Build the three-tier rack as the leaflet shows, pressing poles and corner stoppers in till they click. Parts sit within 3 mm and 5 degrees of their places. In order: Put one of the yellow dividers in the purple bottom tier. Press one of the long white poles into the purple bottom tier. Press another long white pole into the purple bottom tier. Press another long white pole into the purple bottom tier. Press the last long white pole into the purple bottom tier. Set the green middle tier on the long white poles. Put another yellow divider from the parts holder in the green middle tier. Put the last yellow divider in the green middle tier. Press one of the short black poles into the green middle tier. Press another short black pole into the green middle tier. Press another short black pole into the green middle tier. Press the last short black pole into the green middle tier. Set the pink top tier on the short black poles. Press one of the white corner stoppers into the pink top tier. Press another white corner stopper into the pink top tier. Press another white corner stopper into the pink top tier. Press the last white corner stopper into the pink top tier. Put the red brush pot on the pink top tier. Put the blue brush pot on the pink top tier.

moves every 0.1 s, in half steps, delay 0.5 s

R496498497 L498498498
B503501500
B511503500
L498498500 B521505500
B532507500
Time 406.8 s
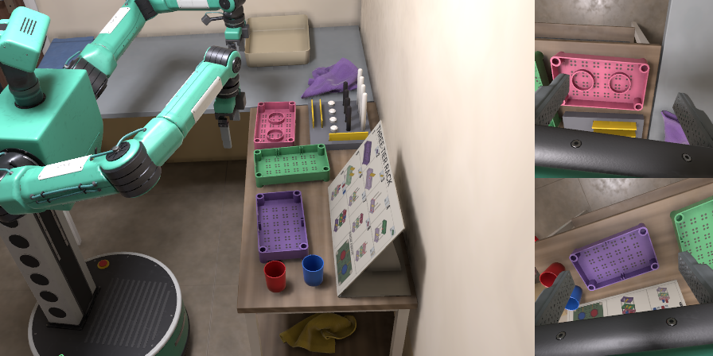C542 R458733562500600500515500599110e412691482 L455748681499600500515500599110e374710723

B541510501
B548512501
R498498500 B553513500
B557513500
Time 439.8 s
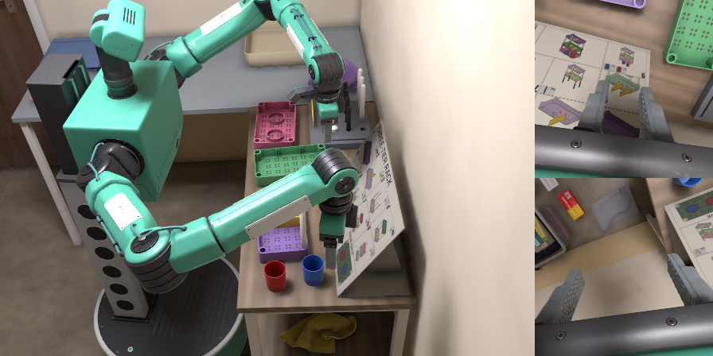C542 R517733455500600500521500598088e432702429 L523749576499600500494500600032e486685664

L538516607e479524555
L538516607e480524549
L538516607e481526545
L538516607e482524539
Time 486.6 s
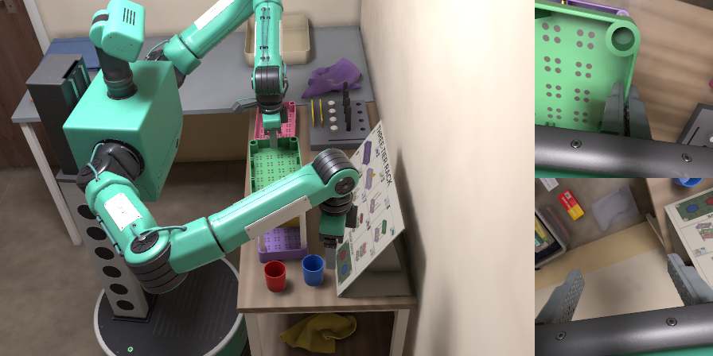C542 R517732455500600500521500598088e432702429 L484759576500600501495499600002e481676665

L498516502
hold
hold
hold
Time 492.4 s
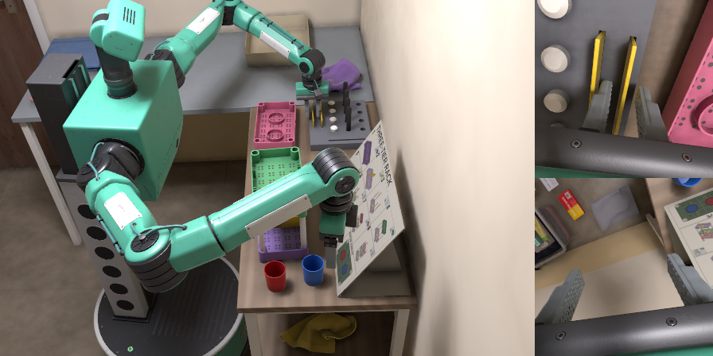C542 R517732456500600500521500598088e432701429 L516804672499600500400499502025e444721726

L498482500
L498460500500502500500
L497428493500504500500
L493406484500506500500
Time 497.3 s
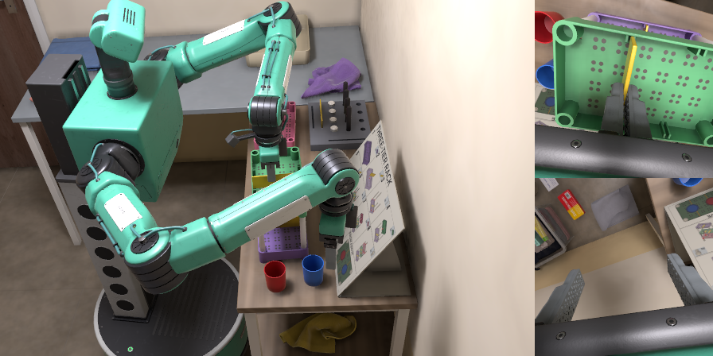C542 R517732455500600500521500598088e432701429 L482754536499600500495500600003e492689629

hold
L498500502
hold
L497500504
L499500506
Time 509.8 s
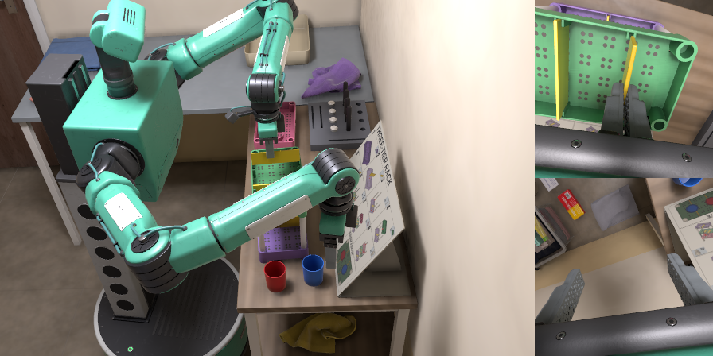C542 R517732455500600500521500598088e432701429 L481750556500600501495499600003e490686648

L497506504
L498504502
hold
L498502500
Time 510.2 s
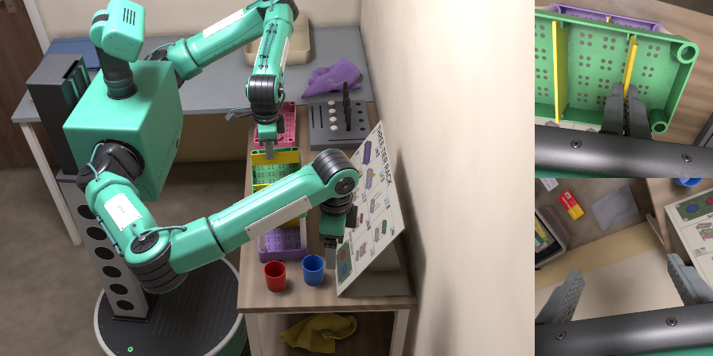C542 R517733455500600500521500598088e432701429 L481752556500600500496500600003e491688648

hold
L498502500
L498500498
hold
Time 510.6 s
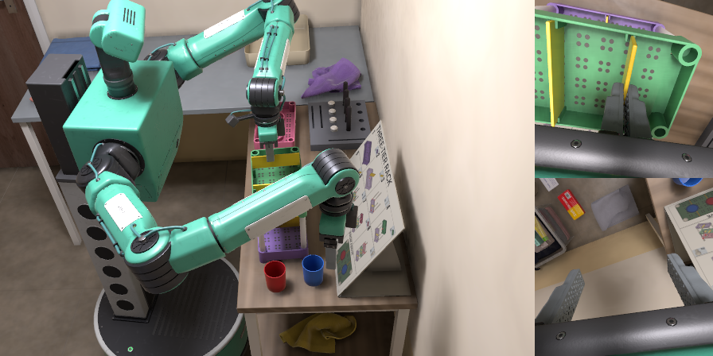C542 R517732455500600500521500598088e432701429 L481754556500600500495500600003e491688648

hold
L498500500
L498500502
hold
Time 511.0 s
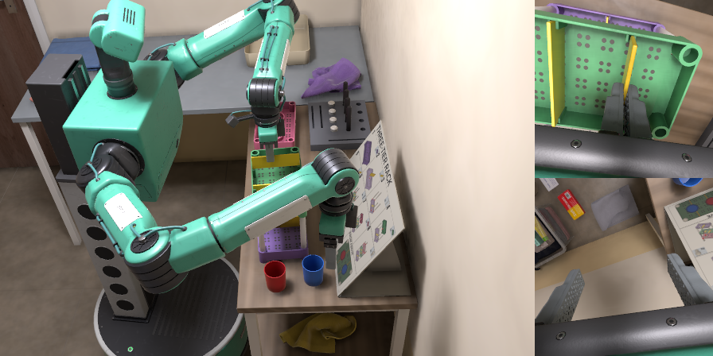C542 R517733455500600500521500598088e432701429 L481754556500600500496500600003e491688648

L499500504
L499500506
hold
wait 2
L498502502
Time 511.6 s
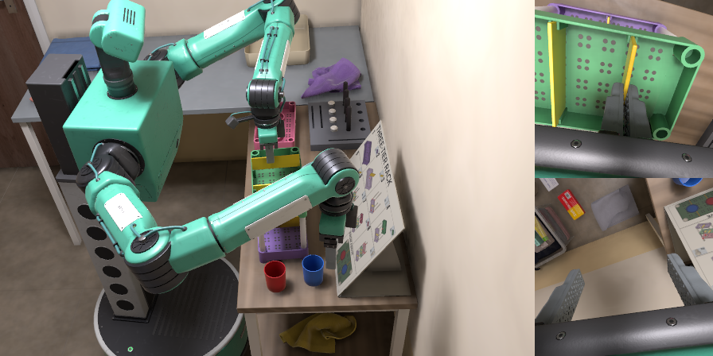C542 R517732455500600500521500598088e432701429 L481754555500600500495500600003e491688648

L498506502
L500510502
L499510504
L497510504
L497510504
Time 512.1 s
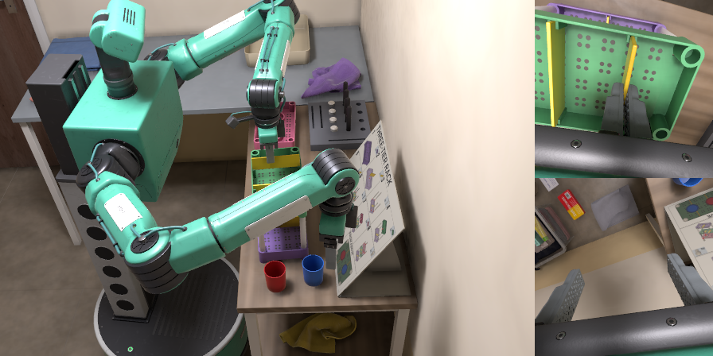C542 R517733455500600500521500598088e432701429 L481754556500600500495500600003e491689648

L498510502
L498510502
L498510502
L499512504
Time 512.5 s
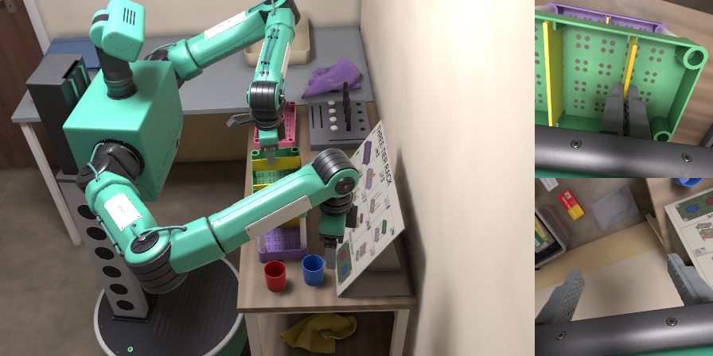C542 R517733455500600500521500598088e432701429 L481757556500600500495500600003e492690648

L499512504
L498508502
L498504502
L498498502
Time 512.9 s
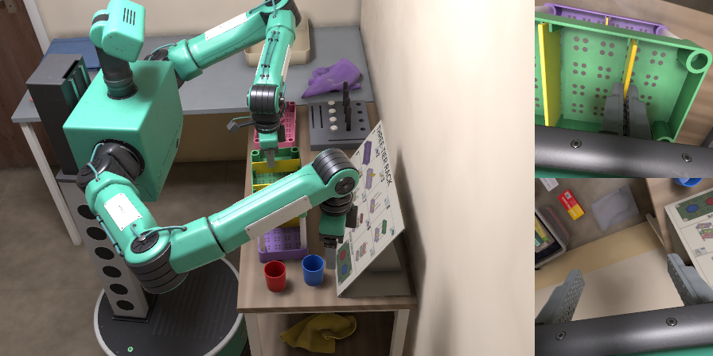C542 R517733455500600500521500598088e432701429 L481759556500600500495500600003e492691648

hold
hold
hold
hold
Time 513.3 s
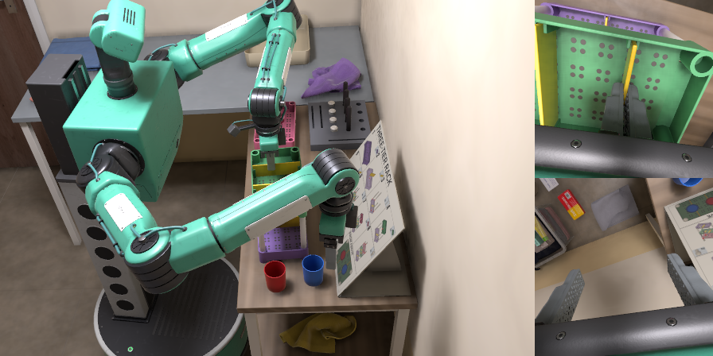C542 R517733455500600500521500598088e432701429 L481761556500600500495500600003e493692647

hold
L497498504500500500523
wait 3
L500496502
L500480502
L501460504
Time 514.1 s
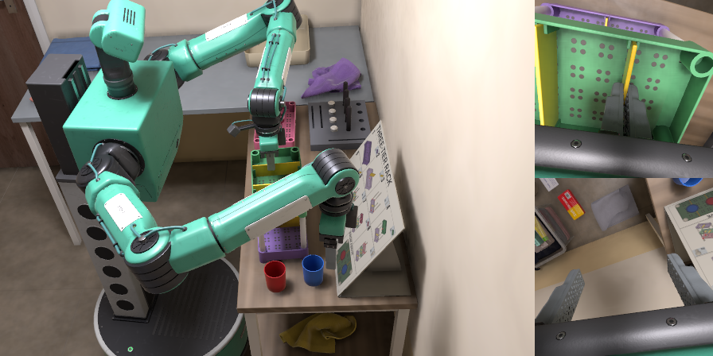C542 R517733455500600500521500598088e432701429 L481761556500600500495500600015e493692647

L507434518
L517420536500500500506
L535428562
L549450581e479494577
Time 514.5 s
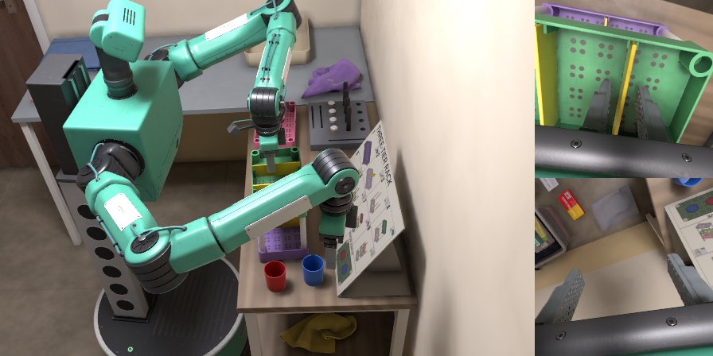C542 R517733455500600500521500598088e432701429 L481760556500600500495500600026e492691648

L557472593
L558486597
L558496597
L558502597
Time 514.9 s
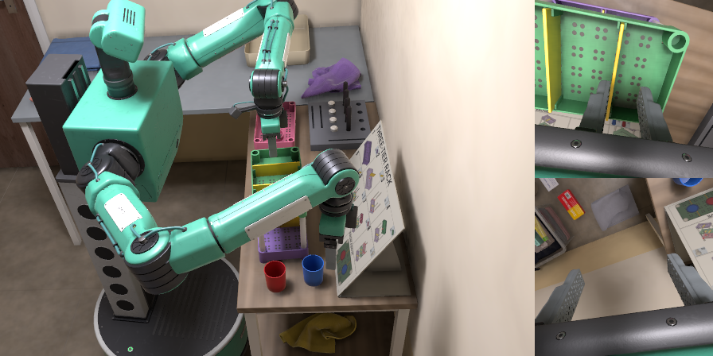C542 R517732455500600500521500598088e432701429 L486746562500600500496500600032e489687656

L560508597e476528573
L560512597e473526566
L558516597e474528560
L558518597e475532556
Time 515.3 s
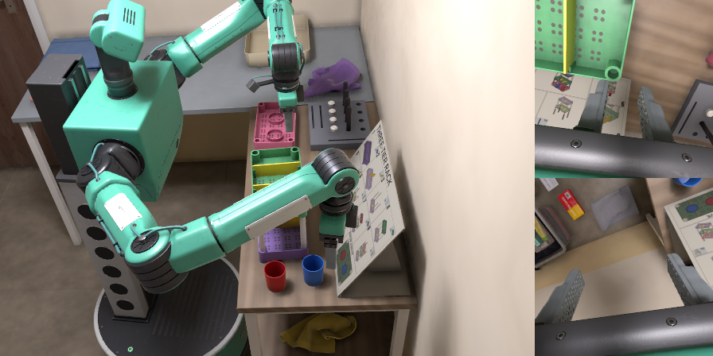C542 R517732455500600500521500598088e432702429 L498742582500600500496500600032e485690674

L559518595e476530548
L557522595e475530546
L557524593500498500500e478528539
L557526593e482526531
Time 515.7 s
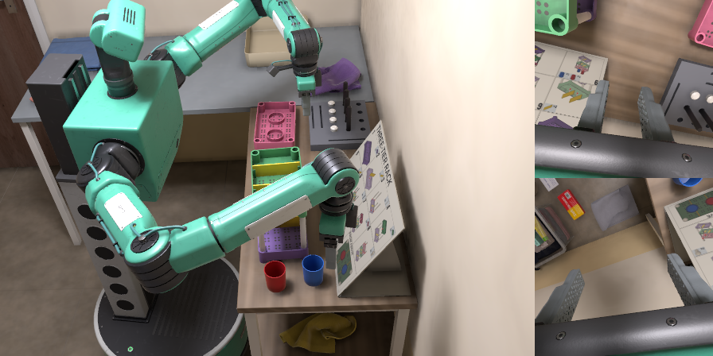C542 R517732455500600500521500598088e432702429 L513745604499600500496500600032e479696689

L557530593e482526529
L555536592e485530526
L554542588e490528518
L553552584e493528515
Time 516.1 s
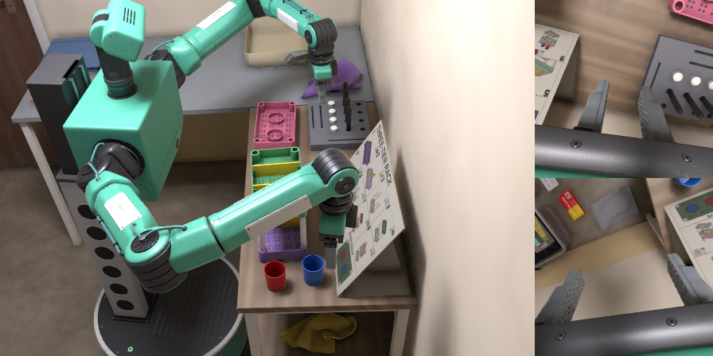C542 R517732455500600500521500598088e432701429 L525750623499600499495501600032e473702699

L548562577e498528510
L540574565e501530506
L528578544
L515574525
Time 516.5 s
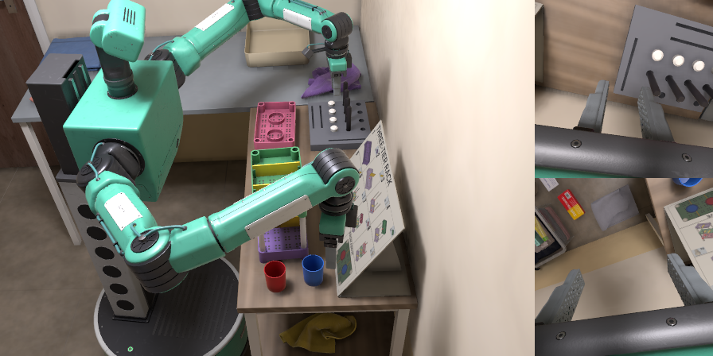C542 R517732456500600500521500598088e432702429 L536757640499600499495501600032e469708705

L506554511
L499532504
L498512500
hold
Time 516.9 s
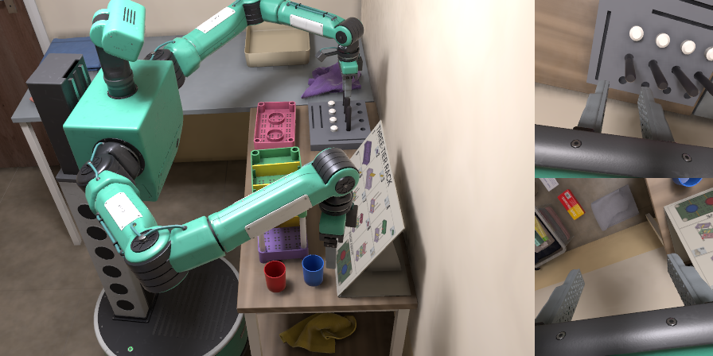C542 R517732456500600500521500598088e432702429 L545772653499600499495501600032e468714708

hold
L498498500
hold
L498508500
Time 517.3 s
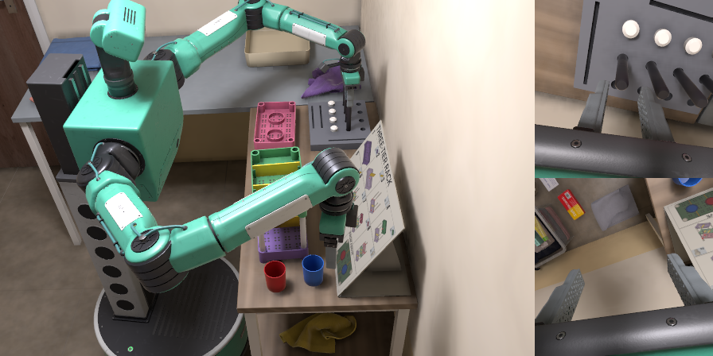C542 R517732456500600500521500598088e432701429 L545780655499600500495500600032e469717708

L500520498
L500538498502500500500
L500552500
L498552500e510514492
L500538500
L498518500
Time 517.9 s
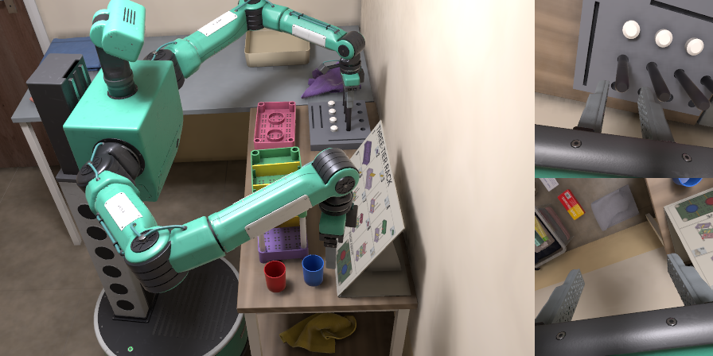C542 R517732456500600500521500598088e432701429 L546782654499600500495500600032e469718708

hold
hold
L498498500500500500468
hold
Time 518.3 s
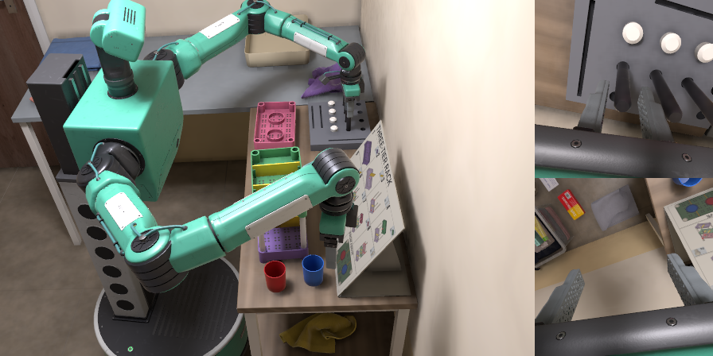C542 R517732456500600500521500598088e432701429 L546792654499600500495499600032e470721707

hold
hold
hold
hold
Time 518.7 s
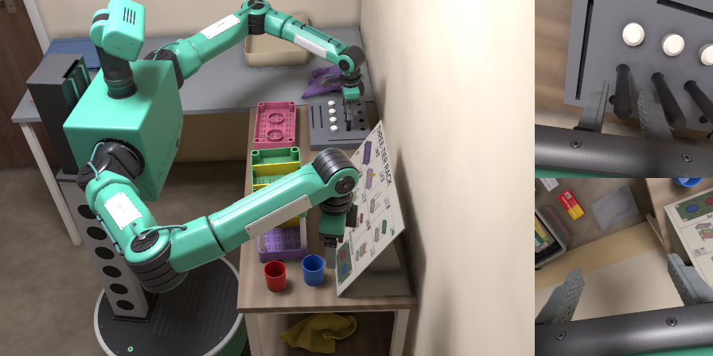C542 R517732456500600500521500598088e431701429 L546793654499600500495500600028e470721707

L498480502
L498458500
L496426497
L493404493
L490392478e504462491
L485394462e510454482
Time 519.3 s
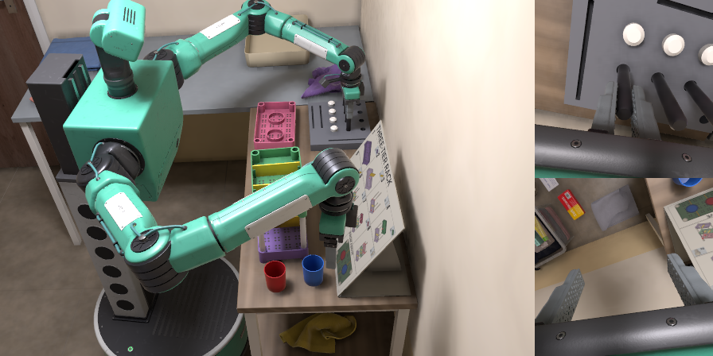C542 R517732456500600500521500598088e432701429 L546793654499600500495499600015e470721707

L481402443
L475414430
L470428415
L467438408
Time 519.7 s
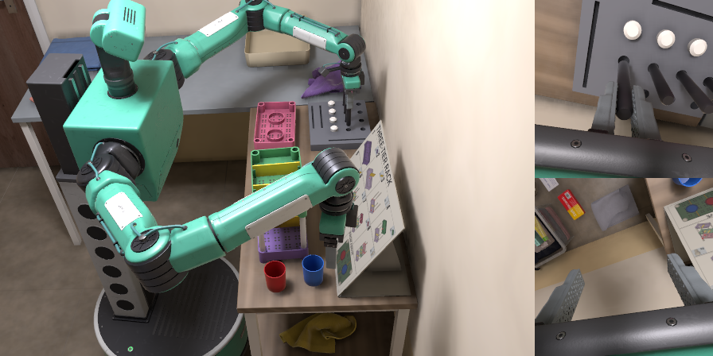C542 R517732456500600500521500598088e431701429 L545777653499600500495500600015e469715707

L464450401e529468455
L465458399e533468447
L463466395e533472443
L462472393e534476439
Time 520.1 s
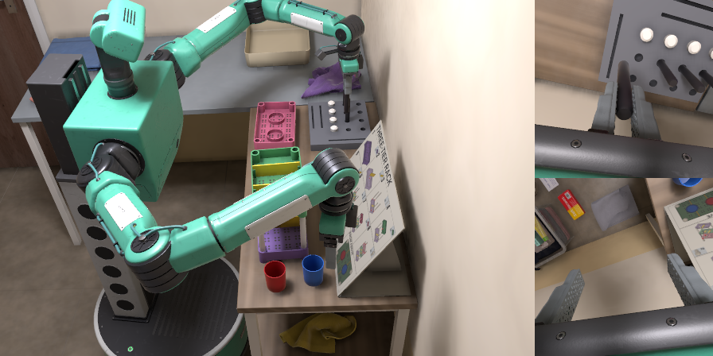C542 R517732456500600500521500598088e432702429 L541758641499600501495499600015e472707702

L462476393e533476435
L462480393e534480431
L462482393e533482427
L464482393e529478422
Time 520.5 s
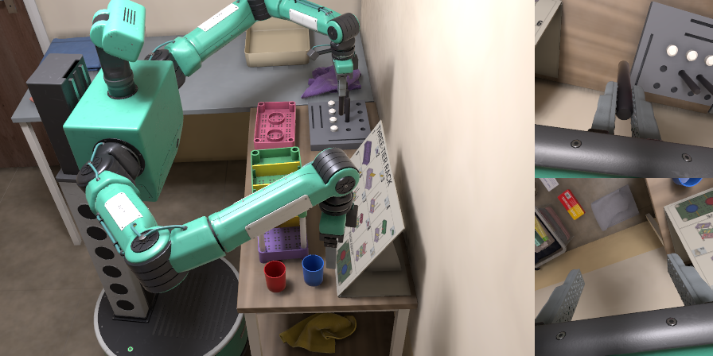C542 R517732456500600500521500598088e432701429 L535748620499600501495499600015e478701692

L462482393e526478418
L462480393e525482413
L462480393e521482412
L463480395e516482409
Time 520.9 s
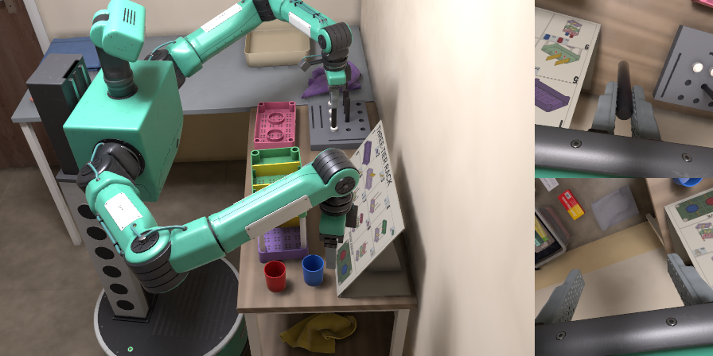C542 R517732455500600500521500598088e432701429 L527744598499600501495499600015e485696678

L462482395e512484407
L462484395e509486404
L463484395e505488401
L462484395e499490400
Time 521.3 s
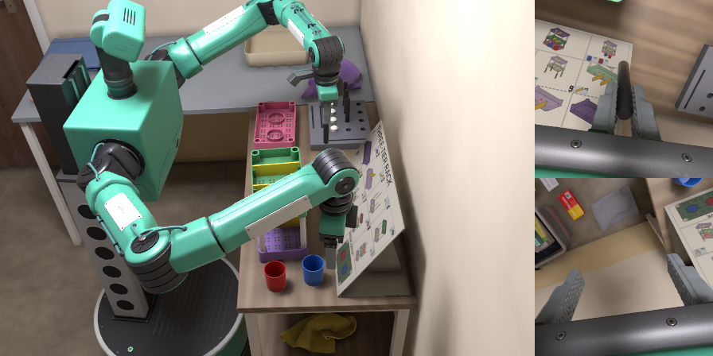C542 R517733455500600500521500598088e431701429 L520740575499600501495499600015e490691660

L462484395e494492397
L463486395e490496396
L465488406e486498406
L471492421e486500418
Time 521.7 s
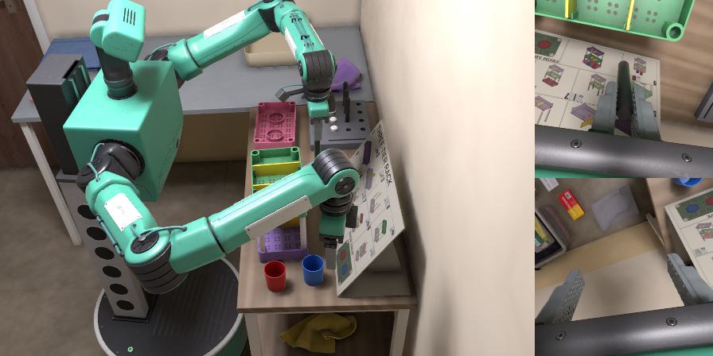C542 R517732455500600500521500598088e432701429 L512737553499600501495499600015e491687640

L478500447e489504443
L487506471
L496506491
L498500500
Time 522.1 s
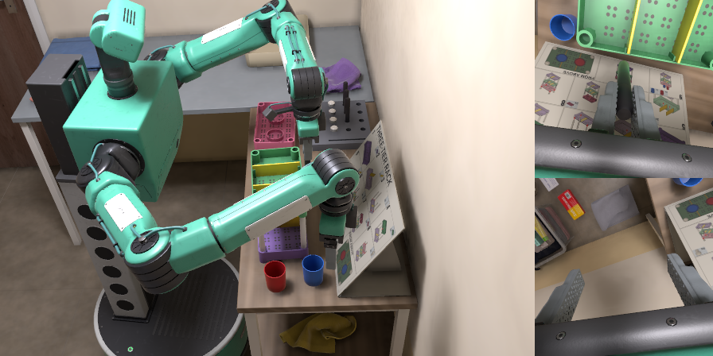C542 R517733455500600500521500598088e432701429 L505734530499600501495499600015e489685620

hold
hold
hold
hold
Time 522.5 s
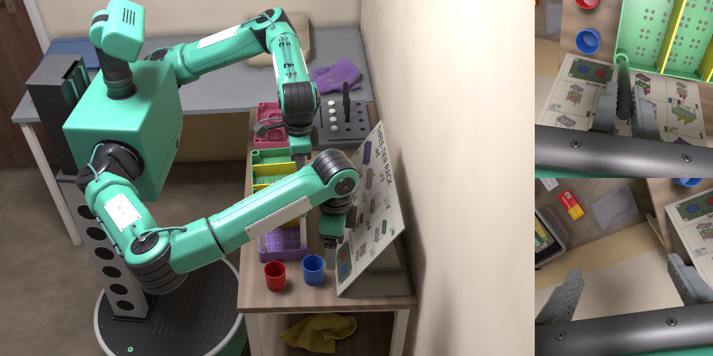C542 R517733455500600500521500598088e432701429 L501735520499600501495499600015e487686612

hold
L497498506
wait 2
L500498502
hold
L498506502
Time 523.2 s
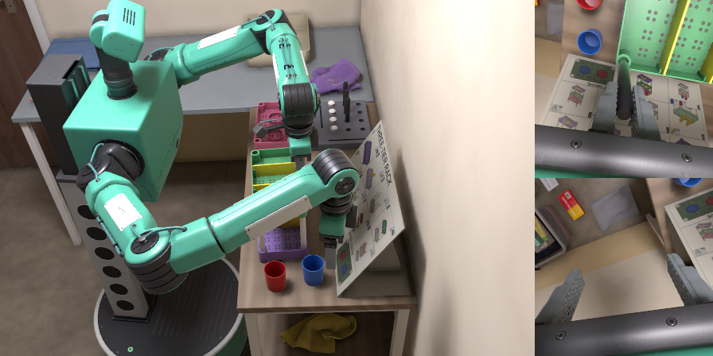C542 R517733455500600500521500598088e432701429 L501735520499600501495499600015e488686612

L498518502
L500528502
L502532502
L500534502
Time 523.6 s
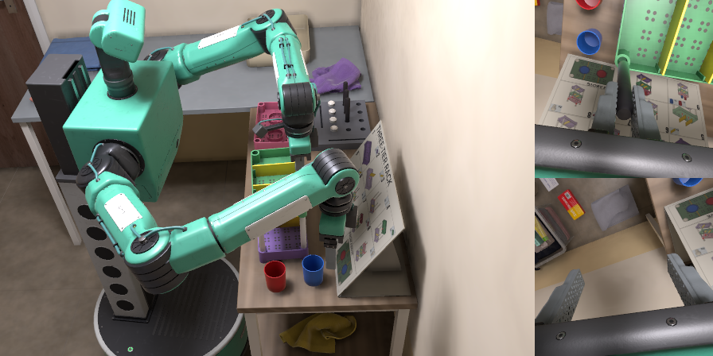C542 R517733455500600500521500598088e432701429 L501735520499600501495499600015e488686612

L497536504
L497532504
L497528504
hold
